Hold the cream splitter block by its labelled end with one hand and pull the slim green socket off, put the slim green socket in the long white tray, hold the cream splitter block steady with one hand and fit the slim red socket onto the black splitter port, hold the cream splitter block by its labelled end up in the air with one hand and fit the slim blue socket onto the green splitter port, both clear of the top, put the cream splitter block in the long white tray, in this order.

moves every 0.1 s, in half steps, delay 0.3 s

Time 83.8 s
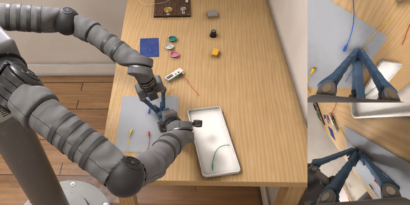C547 R494766480477557579516582446000e472689366 L493768487524597507594475525000e411688529

R484472556 L479496562497498513500
R479480572e521510535 L475498577497498520500
R474484584 L470500586496498528500
R473486586 L470502586496498528500
R475488577 L473500576496498525500
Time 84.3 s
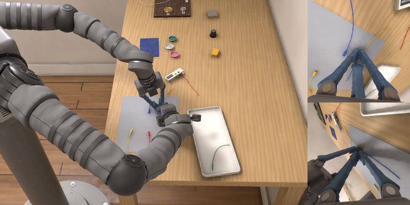C547 R492762485477557579516582445000e473688367 L491768492520598506594479526000e410687534

R481490564 L478500564497498520516
R489494540 L486500540
R494496518 L492500519
L498500506500500503500
hold
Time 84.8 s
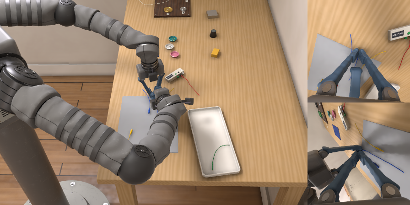C547 R487759502477557579516582445000e478691376 L485768510502600503596497527000e409685540

hold
L501498498
L500490500
L500482500
L500484500
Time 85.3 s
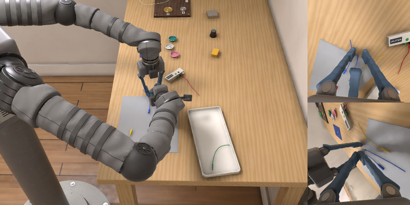C547 R486759504477557579516582445000e479692378 L484768512499600503596500527022e409684540

hold
hold
hold
hold
hold
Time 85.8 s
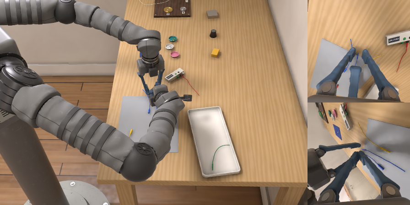C547 R486759504477557579516582445000e479692378 L484765512499600503596500528022e409683540

L500498500
L498498499
hold
hold
hold
